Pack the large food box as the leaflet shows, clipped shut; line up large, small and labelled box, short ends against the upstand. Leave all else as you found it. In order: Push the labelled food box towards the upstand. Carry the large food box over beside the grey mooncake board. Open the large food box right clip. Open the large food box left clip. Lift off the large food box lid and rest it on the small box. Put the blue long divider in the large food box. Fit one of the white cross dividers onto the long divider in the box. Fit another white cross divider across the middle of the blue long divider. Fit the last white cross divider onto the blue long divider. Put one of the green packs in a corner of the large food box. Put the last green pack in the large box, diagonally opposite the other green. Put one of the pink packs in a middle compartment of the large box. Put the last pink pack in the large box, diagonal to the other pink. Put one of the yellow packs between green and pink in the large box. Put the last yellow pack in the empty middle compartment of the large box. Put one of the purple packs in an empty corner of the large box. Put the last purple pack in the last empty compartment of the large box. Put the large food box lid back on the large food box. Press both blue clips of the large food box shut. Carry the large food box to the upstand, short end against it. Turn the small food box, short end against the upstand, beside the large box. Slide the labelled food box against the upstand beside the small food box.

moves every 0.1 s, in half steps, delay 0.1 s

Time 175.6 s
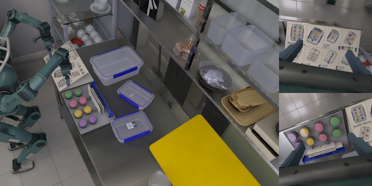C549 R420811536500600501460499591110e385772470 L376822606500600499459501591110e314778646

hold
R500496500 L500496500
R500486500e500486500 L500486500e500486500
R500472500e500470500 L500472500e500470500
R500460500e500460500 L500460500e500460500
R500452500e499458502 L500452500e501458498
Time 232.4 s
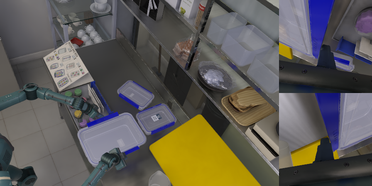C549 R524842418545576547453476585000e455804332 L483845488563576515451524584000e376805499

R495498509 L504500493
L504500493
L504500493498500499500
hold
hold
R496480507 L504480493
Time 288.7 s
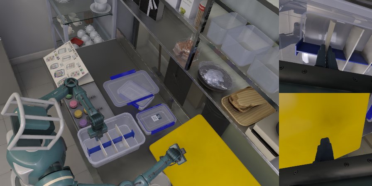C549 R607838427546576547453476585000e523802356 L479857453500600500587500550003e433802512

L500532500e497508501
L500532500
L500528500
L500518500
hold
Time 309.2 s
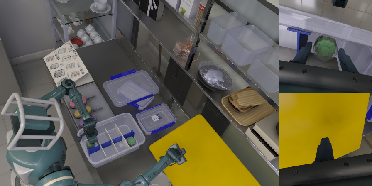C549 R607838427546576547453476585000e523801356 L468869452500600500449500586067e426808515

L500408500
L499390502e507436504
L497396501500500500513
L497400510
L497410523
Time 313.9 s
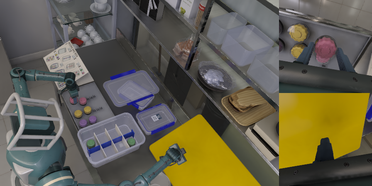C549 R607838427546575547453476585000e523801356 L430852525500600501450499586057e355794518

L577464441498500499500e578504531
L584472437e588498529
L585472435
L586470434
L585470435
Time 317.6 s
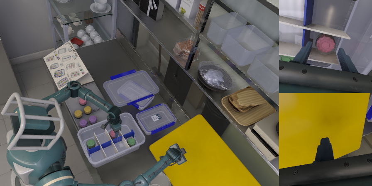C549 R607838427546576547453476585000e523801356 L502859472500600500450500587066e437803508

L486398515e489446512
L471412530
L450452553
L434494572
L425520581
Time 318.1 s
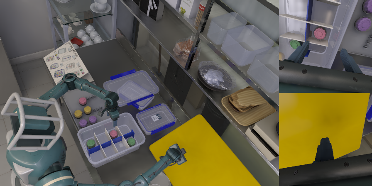C549 R607838427546575547453476585000e523801356 L496835478500600500450500587080e431791513

L426526579
L426528579e407508533
L428528580e406502526
L428526580502498501500
L426526579
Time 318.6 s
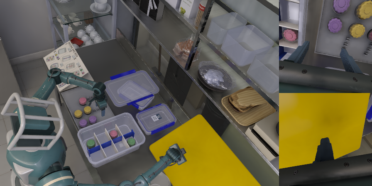C549 R607838427546576547453476585000e523802356 L476841500500600500450500587080e405794524

L426526579
L429526578
L428526580
L426526579
L426526579
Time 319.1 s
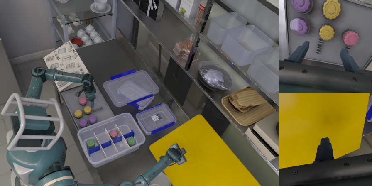C549 R607838427546576547453476585000e523802356 L456849521500600500450500586080e381796525

L431526573
L458516548
hold
L500500500
hold
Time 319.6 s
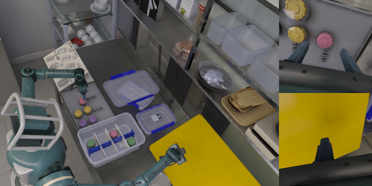C549 R607838427546576547453476585000e523802356 L442854536500600500450500586080e368796523

L500504500
L504530500
L508558502
L506564501
L500556500
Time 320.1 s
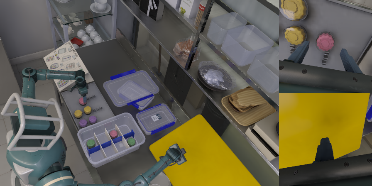C549 R607838427546576547453476585000e523802356 L443860536500600500450500586080e369798523

L498532499e502498501
hold
hold
L500500500500498500471
hold
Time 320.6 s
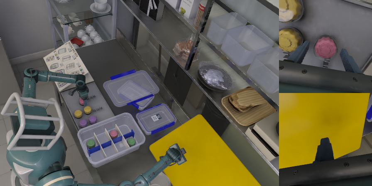C549 R607838427546576547453476585000e523801356 L443867536500600500450500586080e370798523

hold
hold
hold
hold
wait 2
L500456500500500500490
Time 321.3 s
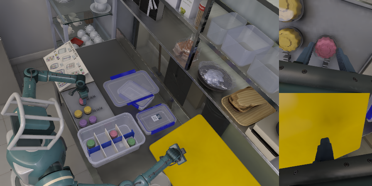C549 R607838427546576547453476585000e523801356 L443867536500600500449500586057e370798523

L501412498
L501392498
L507394495
L529408479
L551430457
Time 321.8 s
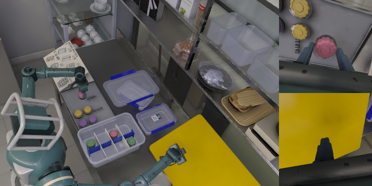C549 R607838427546576547453476585000e523801356 L443846535500600500449500586057e369795523

L568460441
L580482431500502500500e580494511
L581494425e584494507
L577494420e585496501
L570494417e581498496
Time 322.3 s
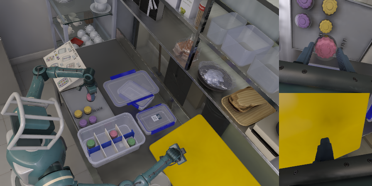C549 R607838427546576547453476585000e523801356 L462836519499600501450499586057e388793526

L565494412e581496492
Re502498501 L560496409498500499500e579496486
L557496406e579498482
L550494402e580496476
L545494399e577496472
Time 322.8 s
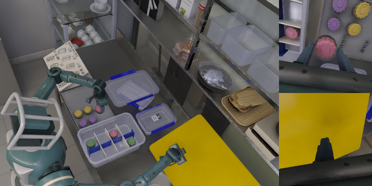C549 R607838427546576547453476585000e523801356 L479835495499600501449499586057e411792522

L538494398e575492467
L533494396
L530494394498502499500
L528492393
L530494394
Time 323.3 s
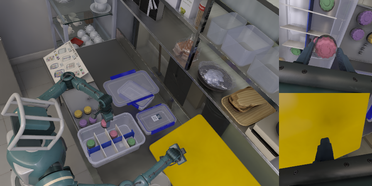C549 R607838427546576547453476585000e523801356 L490833467500600501450499587057e432791513

L532498397
L531520408
L526548423
Re498500499 L516578455e525534472
L506592483e507540490
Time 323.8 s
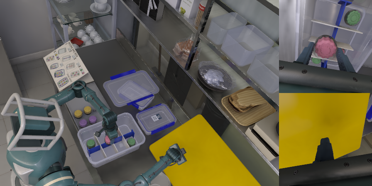C549 R607838427546576547453476585000e523801356 L498837441500600501450499587057e449792497

L499564497
hold
L499500502
hold
L502504501499500502500
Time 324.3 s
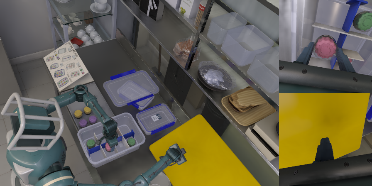C549 R607838427546576547453476585000e523801356 L498850439500600501450500587057e450798496

L501530503
L498558504
L498570504498502499500
L499566502
L500550500500500500500
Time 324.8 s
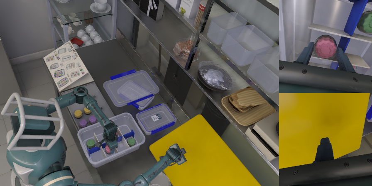C549 R607838427546576547453476585000e523801356 L498861440499600500451500587057e449804496

L500534500500500500510
L501516498500500500509
L500504500
hold
hold
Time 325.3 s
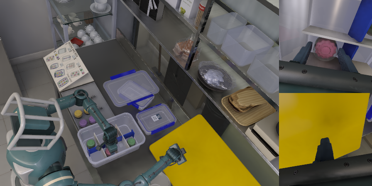C549 R607838427546576547453476585000e523801356 L498869440499600500451500587066e449808495

hold
L500454500e502470505
L500408500
L499392502
L495400506500500500514
L483414529
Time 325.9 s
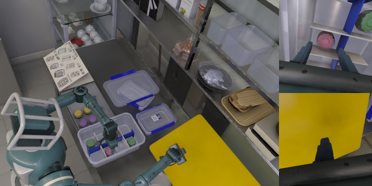C549 R607838427546576547453476585000e523801356 L498853440500600500451500587066e449800497

L470432554
L457464575
L452490585e432494562
L449502591502498501500e422498561
L449504591e417500557
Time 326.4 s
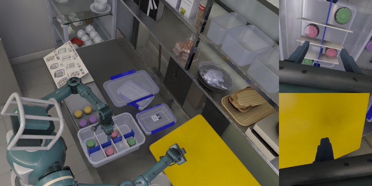C549 R607838427546576547453476585000e523801356 L489838455500600499451501587080e438793509

L447506590
L447504590
L450504589
L449504591
L448506588
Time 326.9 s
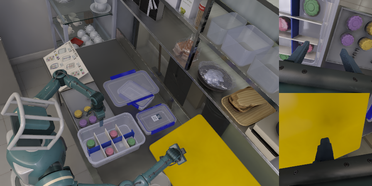C549 R607838427546576547453476585000e523801356 L475839480500600499450500587080e414794522

L448504588
L449504591e416492511
L450506589
L450510589
L454522582502498501500
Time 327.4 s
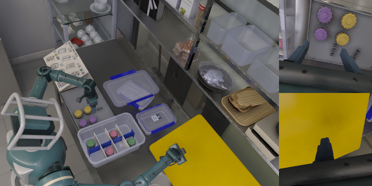C549 R607838427546576547453476585000e523801356 L461841504500600499450501587080e390794526

L468552558
L483576529
L495556509
L499520502
hold
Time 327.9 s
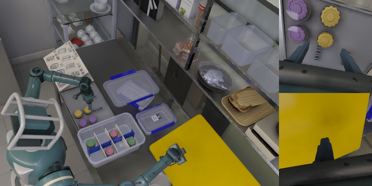C549 R607838427546576547453476585000e523801356 L454854517499600499449500586080e380797525

hold
L500530500501500498500
L500558500
L500564500
L502552501
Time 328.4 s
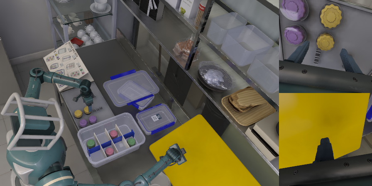C549 R607838427546576547453476585000e523801356 L453860517500600500449500586080e379799525

L500532500
hold
L500500500
L500500500500502500471
hold
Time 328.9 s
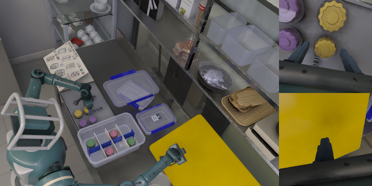C549 R607838427546576547453476585000e523801356 L453867517500600500449500586080e380801525

L500500500500500500500
hold
hold
hold
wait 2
L500456500500500500490
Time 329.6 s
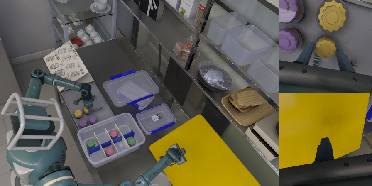C549 R607838427546576547453476585000e523801356 L453867517500600500450500587057e380801525

L500412500
L500392500e492468503
L501396498e501466503
L507400490
L518408478
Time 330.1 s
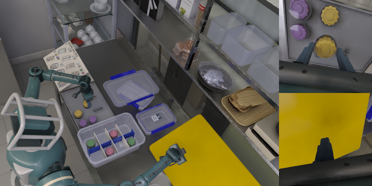C549 R607838427546576547453476585000e523801356 L454846517500600500450500587057e379795525

L539432455
L558462435
L567484426
L570496424
L571500422
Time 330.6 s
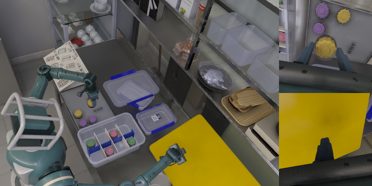C549 R608838427546576547453476585000e523801356 L465831504500600500450500587057e396791525

L570500421e589492480
L570500419e591490472
L571498422e586492468
L569500423498502499500e585494460
L570498421
